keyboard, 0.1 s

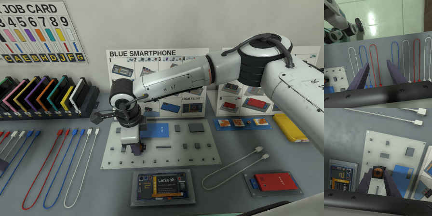R -91 487 264, 0 100 1, -8 -1 100, 37. L -437 360 141, 0 100 0, -100 0 -6, 60. Base. Camera 524, 0 73 69, 100 0 0

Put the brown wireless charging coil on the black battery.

R> d15 s18 x3
